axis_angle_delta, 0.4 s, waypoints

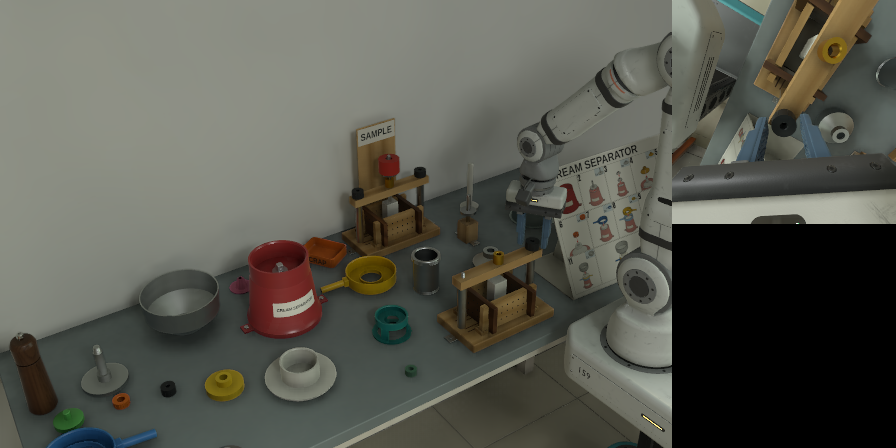R 84 -282 168, 0 0 -100, 54 -84 0, 37. Base. Camera 1116 695 1065, -43 -74 -52, -84 53 -6

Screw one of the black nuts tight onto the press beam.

position: 0.0 0.0 -0.1; rotation: 0.00 0.00 1.00 46.5; gripper: 3.1
base: 0.0 0.0 0.0
